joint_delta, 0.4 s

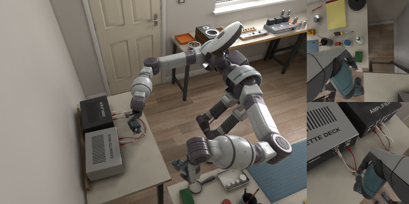R joints 116 14 -84 80 75 -92 134, 813 128 117, -11 52 -84, 36 -77 -52, 0, tips 24 45 132, 27 69 135, 9 56 78. L joints 121 74 -66 83 95 -110 134, 707 577 331, 34 -61 -71, 41 -59 70, 16, tips 24 -33 133, 25 -84 135, 8 -54 93. Torso joints 349. Base. Camera 943 1005 1277, -20 -68 -70, -95 32 -4

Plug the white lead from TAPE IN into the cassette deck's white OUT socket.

R458539539514546500628500t503519489i505480487m500500500 L500500500499500500500501t500500500i500499500m500500500 B500500500
